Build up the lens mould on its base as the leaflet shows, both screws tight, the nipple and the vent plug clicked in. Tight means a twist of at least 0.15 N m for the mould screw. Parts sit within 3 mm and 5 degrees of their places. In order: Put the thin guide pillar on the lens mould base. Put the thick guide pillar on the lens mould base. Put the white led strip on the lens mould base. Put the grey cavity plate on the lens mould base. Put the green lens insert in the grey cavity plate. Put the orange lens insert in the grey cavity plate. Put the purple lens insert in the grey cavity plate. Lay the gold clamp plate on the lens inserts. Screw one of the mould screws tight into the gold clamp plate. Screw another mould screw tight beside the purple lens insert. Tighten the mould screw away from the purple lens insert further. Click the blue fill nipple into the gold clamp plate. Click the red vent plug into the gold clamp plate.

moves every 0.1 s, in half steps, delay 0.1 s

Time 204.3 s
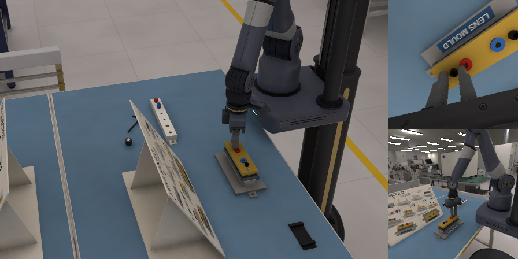C536 R536761592499600500515500401019e554626623

R499498503501402502500
R499500503502402499500
R499500503502402499500
R500500500500414500500
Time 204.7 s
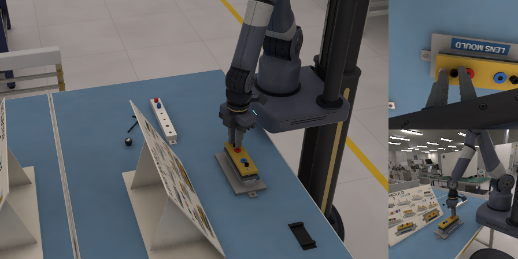C536 R536761592499600500578500437019e554626623

R501498502500432500500
R499498503500458500500
R499498503500482500500
hold
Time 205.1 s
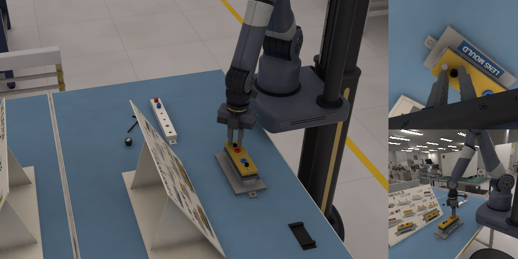C536 R536760592499600500595500468019e554626623

R501500502
R501500502500500500481
hold
hold
hold
